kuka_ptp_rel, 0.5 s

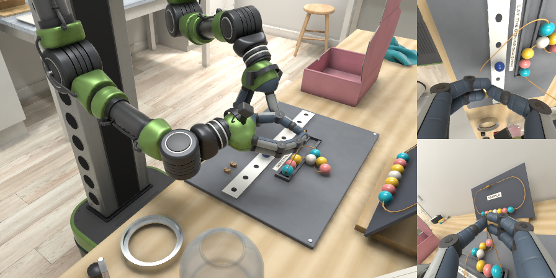R joints 4 5 78 103 -76 8, 639 -73 137, 84 53 -7, 48 -80 -36, 0, tips 0 -7 146, 12 8 147, -12 7 147. L joints -27 0 109 -4 -59 -159, 511 -13 76, 11 -23 -97, 97 -17 15, 0, tips 0 8 128, 12 -3 129, -12 -9 132. Torso joints 648. Base. Camera 824 -615 523, -49 65 -59, 80 60 0

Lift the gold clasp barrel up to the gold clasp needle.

R: PTP_REL {A1 -6.18, A2 -3.05, A3 3.36, A4 9.91, A5 13.19, A6 8.69}
L: PTP_REL {A1 8.33, A2 2.50, A3 -5.65, A4 1.75, A5 10.41, A6 9.84}
